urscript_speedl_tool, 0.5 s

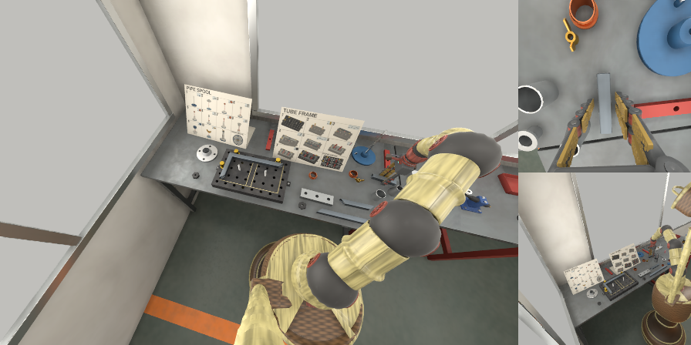R 703 866 445, 0 100 -1, 38 1 92, 45. Base. Camera 892, 0 87 49, 100 0 0

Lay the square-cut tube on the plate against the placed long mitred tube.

speedl(in_tool([0.000, -0.001, 0.000, 0.00, 0.00, 0.00]), a=5)
rq_move(231)
set_base([0.000, 0.000, 0.000])
